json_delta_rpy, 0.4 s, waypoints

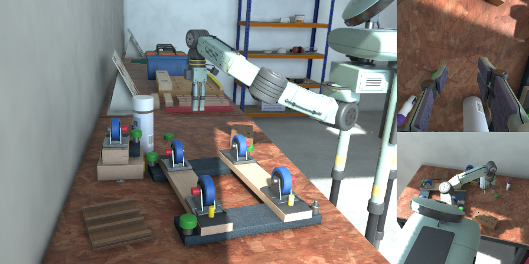R 723 -157 162, 0 1 -100, -18 98 0, 47. Base. Camera 909 1243 513, -13 -94 -31, -99 13 3

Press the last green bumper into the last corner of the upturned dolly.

{"arm": {"position": {"x": 28.4, "y": -13.9, "z": -20.0}, "rotation": {"roll": -0.2, "pitch": 0.0, "yaw": -0.4}, "grip": 0.43}, "base": {"forward": -0.4, "left": -0.6, "turn_left": 0.0}}
